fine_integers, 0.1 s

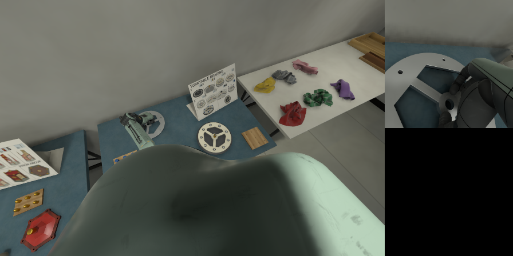R 693 44 785, -4 5 -100, 56 -83 -6, 23, tips 21 25 131, 23 82 131, 8 53 77, -14 50 69. Base. Camera 87 -30 1678, 41 -22 -89, -47 -88 0
69331,4351,78507,-29451,-9038,285,2345,2073,2458,13088,2261,8162,13137,811,5265,7702,-1358,5021,6907,0,0,0

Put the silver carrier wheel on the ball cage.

69342,4349,78994,-29495,-9003,262,839,2360,4741,12071,2672,5849,12005,808,5343,7638,-1356,5081,6743,18,2,2
